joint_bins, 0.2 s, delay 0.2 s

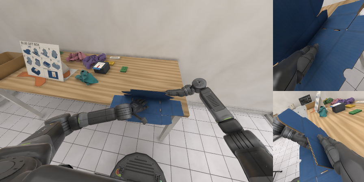R joints 49 30 -40 73 107 -89 -12, 436 -102 876, -70 40 -59, 52 86 -4, 31, tips 58 103 74, 27 144 97, 5 154 101, -17 145 97, -40 121 86. L joints 41 35 -67 122 17 -76 54, 401 59 784, 4 -1 -100, -93 36 -4, 30, tips 56 -104 74, 27 -144 97, 5 -154 101, -18 -145 97, -39 -121 88. Torso joints 270. Base. Head 10 45. Camera 99 14 1359, 66 12 -74, 17 -99 -1

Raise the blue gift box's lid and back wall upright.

123 131 127 136 119 135 120 79 129 129 128 128 128 128 128 128 128 127 128 129 128 130 126 128 128 128 128 128 128 128 41 128 128 128 128 128 128 128 129 128 128 128 128 128 128 128 128 128 128 128 128 128
